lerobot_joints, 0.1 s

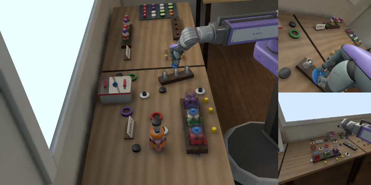R joints 3 97 30 -37 -91 80, 578 -140 167, 0 -1 -100, 6 -100 1, 5, tips 15 37 121, 24 58 122, 6 56 122, -8 29 64, -17 31 56. Torso joints 684. Base. Camera 1130 1054 1071, -21 -74 -64, -93 34 -9
{"j1.pos": 3.3, "j2.pos": 97.1, "j3.pos": 30.1, "j4.pos": -37.2, "j5.pos": -91.4, "j6.pos": 80.5, "grip.pos": 5, "thumb_x.pos": 14.5, "thumb_y.pos": 37.0, "thumb_z.pos": 121.1, "index_x.pos": 23.7, "index_y.pos": 57.8, "index_z.pos": 121.9, "middle_x.pos": 5.9, "middle_y.pos": 56.1, "middle_z.pos": 122.4, "ring_x.pos": -7.6, "ring_y.pos": 29.0, "ring_z.pos": 64.0, "little_x.pos": -16.9, "little_y.pos": 31.3, "little_z.pos": 56.2, "t1.pos": 684.1, "forward.pos": 0.0, "left.pos": 0.0, "turn_left.pos": 0.0}

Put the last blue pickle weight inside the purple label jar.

{"j1.pos": -3.1, "j2.pos": 97.3, "j3.pos": 33.2, "j4.pos": -37.2, "j5.pos": -95.5, "j6.pos": 85.3, "grip.pos": 0, "thumb_x.pos": 15.2, "thumb_y.pos": 49.9, "thumb_z.pos": 116.1, "index_x.pos": 22.2, "index_y.pos": 49.9, "index_z.pos": 118.9, "middle_x.pos": 5.4, "middle_y.pos": 50.1, "middle_z.pos": 119.5, "ring_x.pos": -7.8, "ring_y.pos": 29.0, "ring_z.pos": 63.7, "little_x.pos": -16.5, "little_y.pos": 31.2, "little_z.pos": 56.6, "t1.pos": 684.1, "forward.pos": 0.0, "left.pos": 0.0, "turn_left.pos": 0.0}
